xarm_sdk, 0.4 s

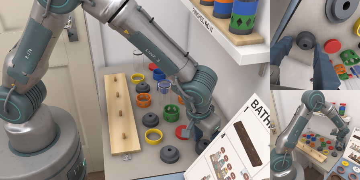R 583 21 25, 11 25 -96, -72 69 10, 65. Camera 509 -570 639, -16 79 -59, 99 16 -5
arm.set_servo_cartesian([583.2, 21.1, 24.7, 174.3, 14.7, -135.0])
arm.set_gripper_position(614)

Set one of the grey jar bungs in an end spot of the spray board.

arm.set_servo_cartesian([583.6, 20.3, 16.8, 174.2, 14.7, -135.0])
arm.set_gripper_position(482)
